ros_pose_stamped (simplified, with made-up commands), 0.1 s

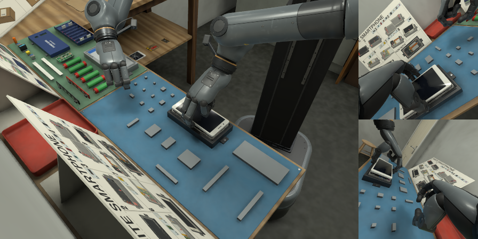R 484 -407 70, 24 25 -94, 66 67 34, 6, tips 17 31 107, 25 62 109, 6 44 75, -13 40 67. L 445 -181 46, 2 0 -100, -97 25 -2, 69, tips 16 -3 124, 27 -88 125, 6 -88 125, -13 -42 57. Camera 934 34 604, -58 -33 -74, -49 87 -1
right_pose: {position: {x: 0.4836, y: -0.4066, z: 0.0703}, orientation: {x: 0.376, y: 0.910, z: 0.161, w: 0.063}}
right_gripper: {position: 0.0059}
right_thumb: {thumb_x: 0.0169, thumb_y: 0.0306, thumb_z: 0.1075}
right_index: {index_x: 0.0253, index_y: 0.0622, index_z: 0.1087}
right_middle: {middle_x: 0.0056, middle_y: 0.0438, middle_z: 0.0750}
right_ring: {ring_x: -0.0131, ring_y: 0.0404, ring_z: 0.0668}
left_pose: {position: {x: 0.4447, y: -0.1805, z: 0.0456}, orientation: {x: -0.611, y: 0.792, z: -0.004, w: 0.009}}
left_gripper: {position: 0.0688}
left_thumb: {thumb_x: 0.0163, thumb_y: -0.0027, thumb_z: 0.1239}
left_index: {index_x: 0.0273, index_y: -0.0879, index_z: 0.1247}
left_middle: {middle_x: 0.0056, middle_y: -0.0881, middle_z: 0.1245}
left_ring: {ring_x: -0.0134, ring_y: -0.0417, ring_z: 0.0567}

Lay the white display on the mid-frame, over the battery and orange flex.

right_pose: {position: {x: 0.4836, y: -0.4065, z: 0.0703}, orientation: {x: 0.376, y: 0.910, z: 0.161, w: 0.063}}
right_gripper: {position: 0.0055}
right_thumb: {thumb_x: 0.0170, thumb_y: 0.0311, thumb_z: 0.1075}
right_index: {index_x: 0.0254, index_y: 0.0618, index_z: 0.1088}
right_middle: {middle_x: 0.0056, middle_y: 0.0438, middle_z: 0.0746}
right_ring: {ring_x: -0.0132, ring_y: 0.0405, ring_z: 0.0661}
left_pose: {position: {x: 0.4442, y: -0.1803, z: 0.0405}, orientation: {x: -0.611, y: 0.792, z: -0.006, w: 0.010}}
left_gripper: {position: 0.0541}
left_thumb: {thumb_x: 0.0170, thumb_y: -0.0125, thumb_z: 0.1248}
left_index: {index_x: 0.0274, index_y: -0.0840, index_z: 0.1249}
left_middle: {middle_x: 0.0056, middle_y: -0.0832, middle_z: 0.1242}
left_ring: {ring_x: -0.0133, ring_y: -0.0417, ring_z: 0.0566}
